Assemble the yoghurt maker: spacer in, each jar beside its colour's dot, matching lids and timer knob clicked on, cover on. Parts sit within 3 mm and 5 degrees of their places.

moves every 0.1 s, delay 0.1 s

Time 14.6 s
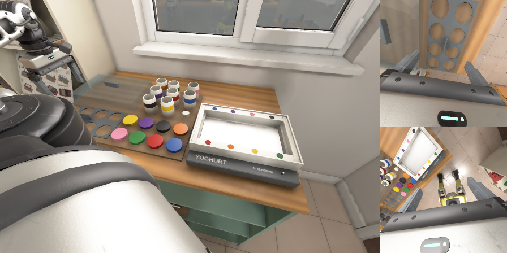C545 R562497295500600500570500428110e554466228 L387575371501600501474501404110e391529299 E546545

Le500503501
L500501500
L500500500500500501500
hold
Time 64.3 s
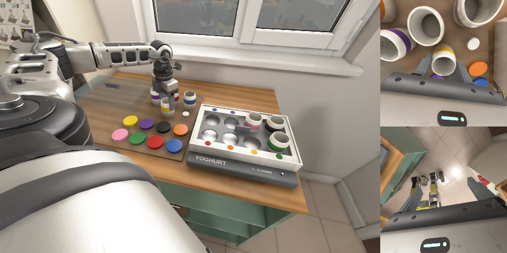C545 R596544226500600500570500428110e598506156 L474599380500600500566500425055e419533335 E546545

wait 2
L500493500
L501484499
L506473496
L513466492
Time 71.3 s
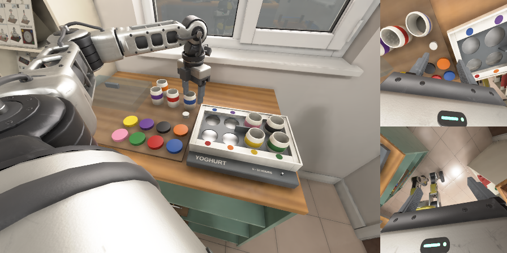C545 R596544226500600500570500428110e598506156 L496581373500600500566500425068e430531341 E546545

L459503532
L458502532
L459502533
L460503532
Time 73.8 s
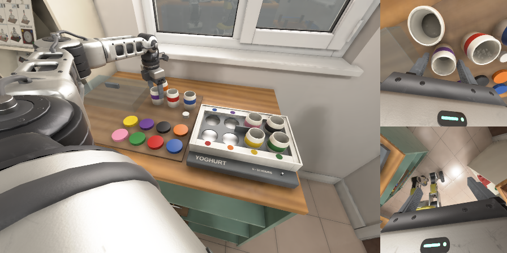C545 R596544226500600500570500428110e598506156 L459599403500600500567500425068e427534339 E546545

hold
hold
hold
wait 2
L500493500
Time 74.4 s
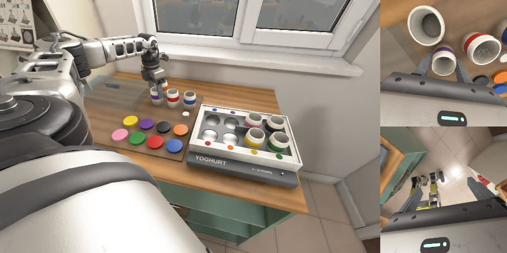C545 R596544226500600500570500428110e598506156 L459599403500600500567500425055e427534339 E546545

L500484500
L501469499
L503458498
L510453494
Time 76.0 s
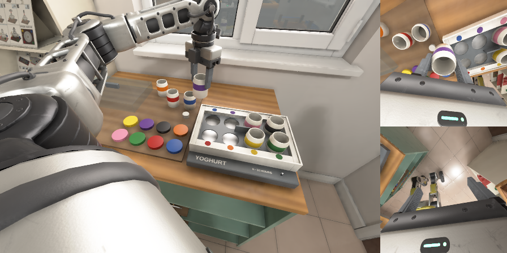C545 R596544226500600500570500428110e598506156 L512569369500600500567500425055e446528346 E546545

L546498472
L544499473e537494503
L541500475
L531507481
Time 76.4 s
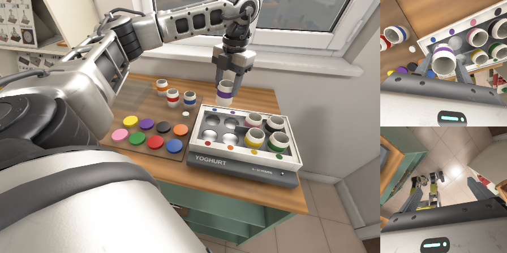C545 R596544226500600500570500428110e598506156 L530568359500600500566500425055e458526347 E546545

L520515487
L510517494
L503513499
L500507500
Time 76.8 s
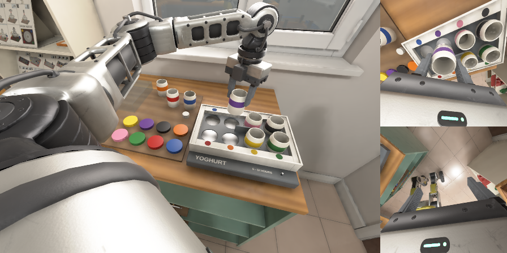C545 R596544226500600500570500428110e598506156 L538574354500600500566500425055e466528347 E546545

hold
L500500500
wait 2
L500506500
L500513500
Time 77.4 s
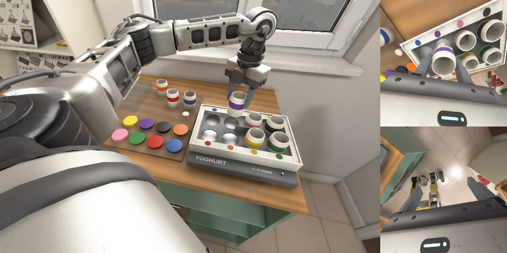C545 R596544226500600500570500428110e598506156 L538575354500600500566500425055e466529347 E546545

L499521501
L499526501
L500524500
L500520500
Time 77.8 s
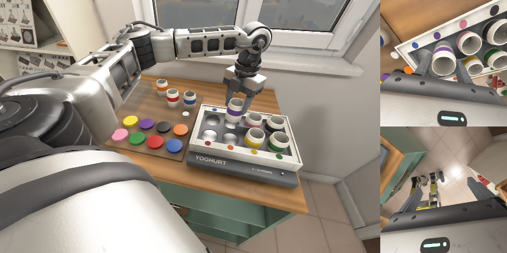C545 R596544226500600500570500428110e598506156 L537585354500600500566500425055e466533347 E546545

L500518500
L500516500
L500513499
L500509500
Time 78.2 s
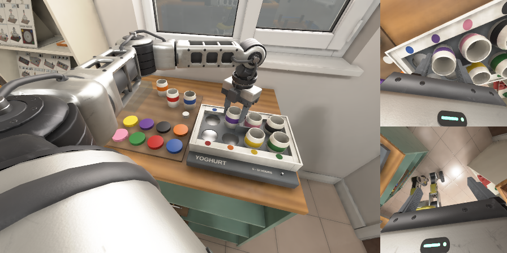C545 R596544226500600500570500428110e598506156 L537593354500600500566500425055e466536347 E546545

L500505500
hold
hold
L500501500500500500510
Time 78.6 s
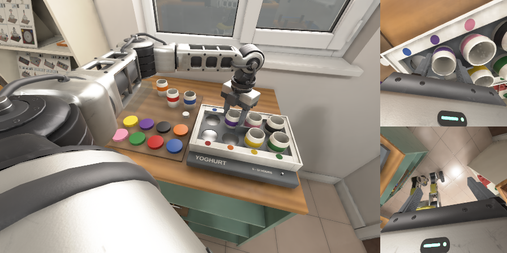C545 R596544226500600500570500428110e598506156 L537594354500600500566500425055e466537347 E546545

L500501500500500500509
hold
hold
L500496500
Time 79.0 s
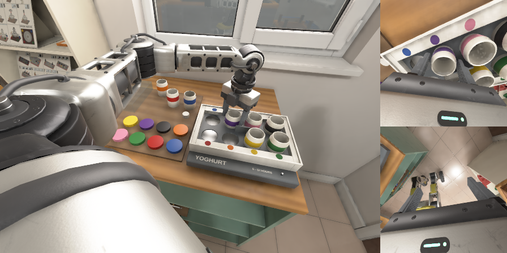C545 R596544226500600500570500428110e598506156 L537595354500600500566500425064e466537347 E546545

L500489500
L499478501
L498466502
L492466507
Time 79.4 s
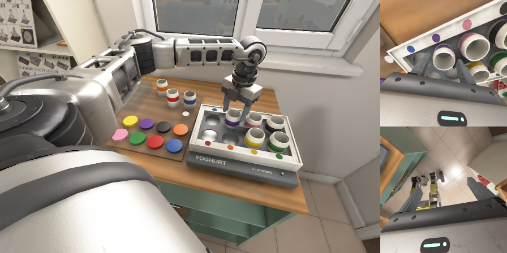C545 R596544226500600500570500428110e598506156 L537585355500600500566500425064e465533347 E546545

L483476515
L472489524501500499504
L464497532
L460502536501500499500
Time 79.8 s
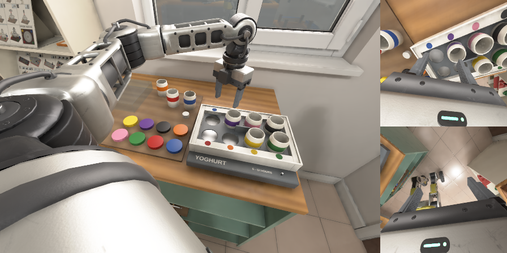C545 R596544226500600500570500428110e598506156 L526579365501600501566500425068e455531347 E546545

L460504536501500499500
L460504536501500499500
L459503536502500498500
L459503536e476497495
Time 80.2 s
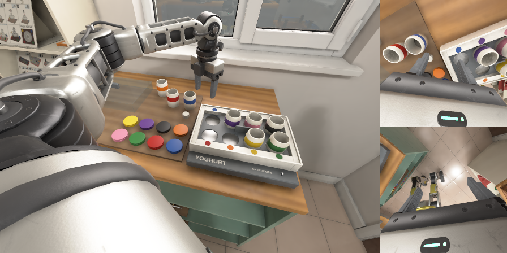C545 R596544226500600500570500428110e598506156 L508580381504600503566500425068e442532345 E546545

L459503537501499499500
L460502537502500499500
L459503536502500499500
L459503536501500499500
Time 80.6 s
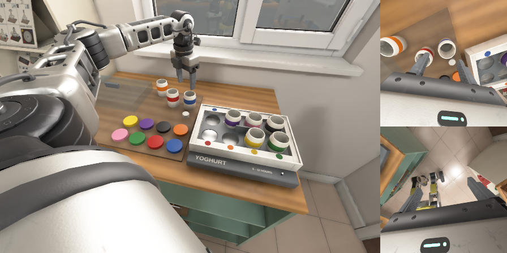C545 R596544226500600500570500428110e598506156 L489581397506600505566500425068e436531343 E546545

L460503536501500498500
L460503536502500498500
L460503535502500499500
L466504531502500499500
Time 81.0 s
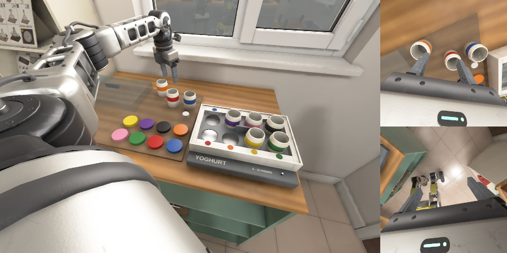C545 R596544226500600500570500428110e598506156 L471583413508599506566499425068e437531343 E546545

L474506525
L483509516
L493512507
L499510502
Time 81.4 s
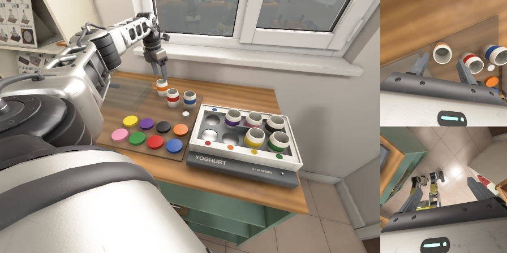C545 R596544226500600500570500428110e598506156 L463587420509599507566499425068e444533345 E546545

hold
hold
hold
hold
hold
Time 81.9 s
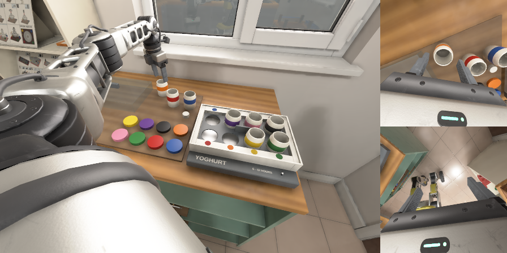C545 R596544226500600500570500428110e598506156 L463588420509599508566500425068e444533345 E546545

L501506500
L501513500
L500520501
L500523501
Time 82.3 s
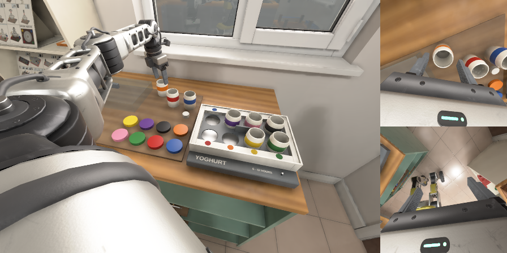C545 R596544226500600500570500428110e598506156 L463593420509599508566500425068e445535345 E546545

L500518500
L500511500
hold
L501501500
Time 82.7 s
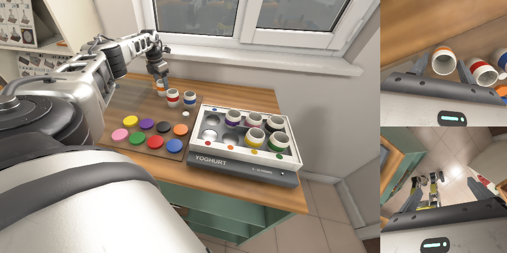C545 R596544226500600500570500428110e598506156 L463599420509599508566500425068e446537345 E546545

hold
L500500500500500500475
hold
hold
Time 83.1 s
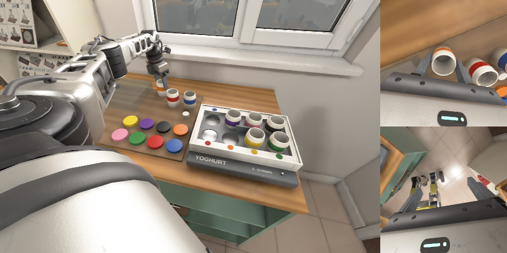C545 R596544226500600500570500428110e598506156 L463599420509599508566500425055e446537345 E546545

hold
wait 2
L500493500
L500484499
L502470497
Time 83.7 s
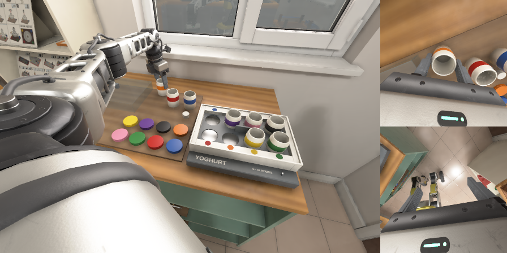C545 R596544226500600500570500428110e598506156 L463596420509599508566500425055e446537345 E546545

L506460493
L513459484
L521464474
L527475466
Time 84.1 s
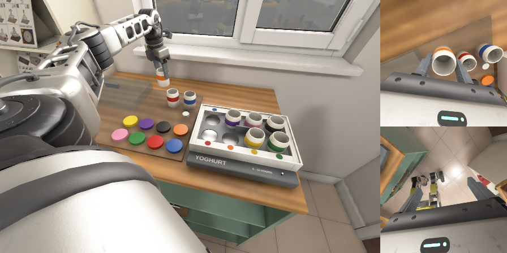C545 R596544226500600500570500428110e598506156 L468580415509599508566500425055e439531344 E546545

L532486461
L534494459
L534497458e491498495
L534498458e495497497
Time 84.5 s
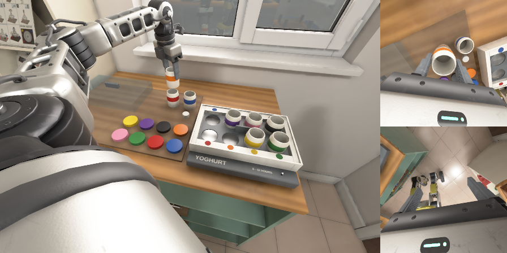C545 R596544226500600500570500428110e598506156 L483574396509599508566501425055e429530340 E546545

L535498458e500499500
L535498458e504500501
L535497458e509500503
L535497458e511497504
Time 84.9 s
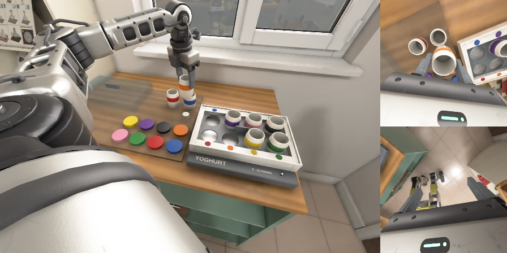C545 R596544226500600500570500428110e598506156 L498573377509599508566500425055e430530341 E546545

L535498458e516498507
L534497459e518499507
L534498459500500500500
L534497459
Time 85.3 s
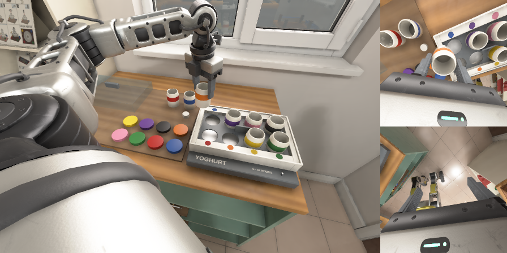C545 R596544226500600500570500428110e598506156 L513572359509599508566500425055e438528344 E546545

L534497459
L533497460
L531498462
L525501469
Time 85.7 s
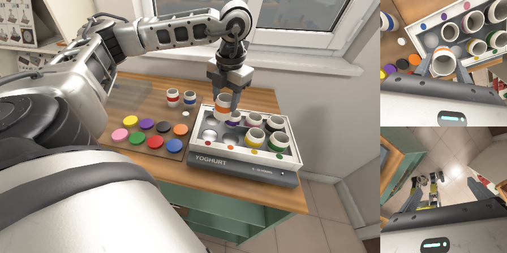C545 R596544226500600500570500428110e598506156 L528571341509599508566500425055e453528347 E546545

L519504477e520498502
L510509488
L503511496
L500507499
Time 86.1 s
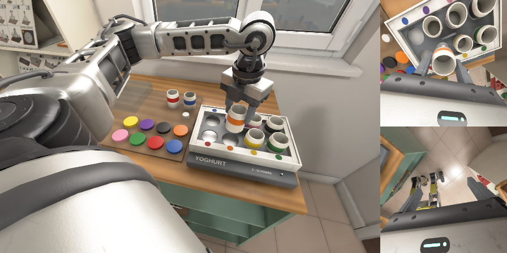C545 R596545226500600500570500428110e598506156 L533575335509599508566500425055e459529347 E546545

L500502500
hold
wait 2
Re499504501 L499505501e499507500
L499513501e499509500
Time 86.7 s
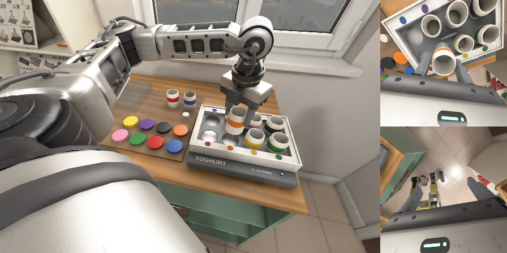C545 R596544226500600500570500428110e598507156 L533576335509599508566500425055e459530347 E546545

L500521500
L500525500
L500524500
L500519500
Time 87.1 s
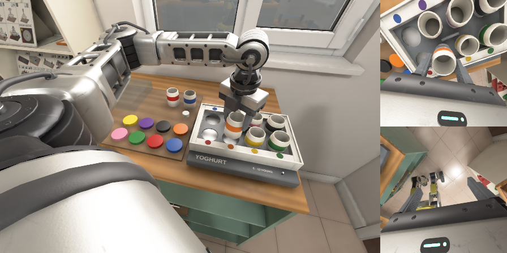C545 R596543226500600500570500428110e598506156 L533584335509599508566500425055e458533347 E546545

L500517500
L500516500
L500514500
L500509500
